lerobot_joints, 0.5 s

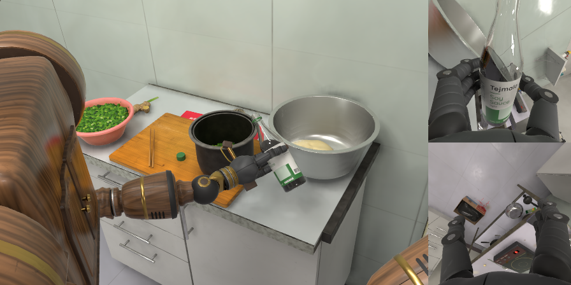R joints 53 0 61 0 -114 -90, 700 -236 274, 0 0 -100, 0 100 0, 126, tips 0 -75 145, 23 74 147, 0 74 147, -23 74 147. L joints -11 13 99 -92 -21 -113, 594 387 203, 95 31 5, 16 -59 79, 55, tips 0 38 144, 23 -35 146, 0 -35 146, -23 -35 146. Torso joints 915. Camera 287 -490 915, 12 80 -58, 97 -21 -8
{"right_j1.pos": 52.9, "right_j2.pos": 0.0, "right_j3.pos": 61.4, "right_j4.pos": 0.0, "right_j5.pos": -114.3, "right_j6.pos": -90.0, "right_grip.pos": 100, "right_thumb_x.pos": 0.0, "right_thumb_y.pos": -75.3, "right_thumb_z.pos": 145.1, "right_index_x.pos": 23.0, "right_index_y.pos": 73.6, "right_index_z.pos": 146.7, "right_middle_x.pos": 0.0, "right_middle_y.pos": 73.6, "right_middle_z.pos": 146.7, "right_ring_x.pos": -23.0, "right_ring_y.pos": 73.6, "right_ring_z.pos": 146.7, "left_j1.pos": -11.3, "left_j2.pos": 13.2, "left_j3.pos": 98.8, "left_j4.pos": -92.2, "left_j5.pos": -20.8, "left_j6.pos": -112.7, "left_grip.pos": 44, "left_thumb_x.pos": 0.0, "left_thumb_y.pos": 37.7, "left_thumb_z.pos": 144.5, "left_index_x.pos": 23.0, "left_index_y.pos": -35.4, "left_index_z.pos": 146.3, "left_middle_x.pos": 0.0, "left_middle_y.pos": -35.3, "left_middle_z.pos": 146.4, "left_ring_x.pos": -23.0, "left_ring_y.pos": -35.5, "left_ring_z.pos": 146.4, "t1.pos": 915.4}

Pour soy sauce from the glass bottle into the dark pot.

{"right_j1.pos": 52.7, "right_j2.pos": 0.1, "right_j3.pos": 61.6, "right_j4.pos": 0.1, "right_j5.pos": -114.3, "right_j6.pos": -90.0, "right_grip.pos": 100, "right_thumb_x.pos": 0.0, "right_thumb_y.pos": -75.3, "right_thumb_z.pos": 145.1, "right_index_x.pos": 23.0, "right_index_y.pos": 73.6, "right_index_z.pos": 146.8, "right_middle_x.pos": 0.0, "right_middle_y.pos": 73.6, "right_middle_z.pos": 146.8, "right_ring_x.pos": -23.0, "right_ring_y.pos": 73.6, "right_ring_z.pos": 146.8, "left_j1.pos": -17.2, "left_j2.pos": 20.8, "left_j3.pos": 107.7, "left_j4.pos": -73.0, "left_j5.pos": -28.4, "left_j6.pos": -106.3, "left_grip.pos": 32, "left_thumb_x.pos": 0.0, "left_thumb_y.pos": 14.4, "left_thumb_z.pos": 138.7, "left_index_x.pos": 23.0, "left_index_y.pos": -22.9, "left_index_z.pos": 144.5, "left_middle_x.pos": 0.0, "left_middle_y.pos": -19.6, "left_middle_z.pos": 143.5, "left_ring_x.pos": -23.0, "left_ring_y.pos": -19.7, "left_ring_z.pos": 143.5, "t1.pos": 915.6}
